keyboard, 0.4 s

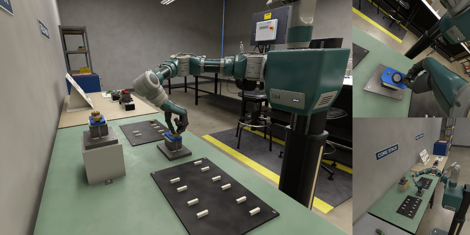R -9 290 730, 1 100 0, 95 -1 31, 6, tips 15 36 124, 24 56 125, 6 57 125, -10 40 66, -21 39 59. Base. Camera 390, -1 31 95, 100 3 0

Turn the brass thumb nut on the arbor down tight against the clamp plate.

> f3 w2 i1 e40 x1
